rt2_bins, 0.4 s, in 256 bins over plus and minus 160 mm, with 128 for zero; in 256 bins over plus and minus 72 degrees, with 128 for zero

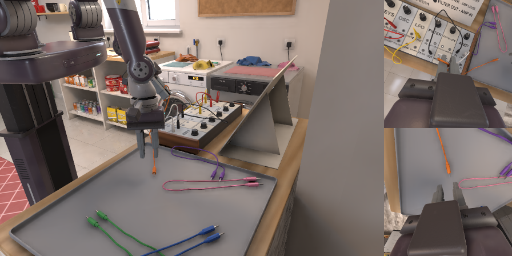R 435 -262 945, 2 -10 -99, 97 24 -1, 26. L 412 24 1019, 64 -11 -76, -17 -99 0, 10. Base. Camera 655 -825 1286, -16 89 -42, 99 16 -3

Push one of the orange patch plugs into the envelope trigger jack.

0 131 133 118 128 127 130 186 128 128 128 128 128 128 254 128 128 128
